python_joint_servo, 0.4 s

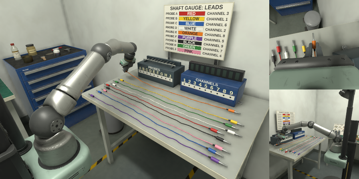R joints -13 60 14 48 16 57 -72, 732 334 74, 12 49 -86, 99 -13 6, 12. Torso joints 410. Base. Camera -68 -597 557, 60 64 -47, 70 -71 -7
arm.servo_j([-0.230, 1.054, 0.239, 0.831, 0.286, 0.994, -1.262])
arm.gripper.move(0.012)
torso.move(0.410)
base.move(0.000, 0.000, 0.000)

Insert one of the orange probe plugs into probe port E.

arm.servo_j([-0.239, 0.856, 0.145, 1.140, 0.347, 0.773, -1.050])
arm.gripper.move(0.000)
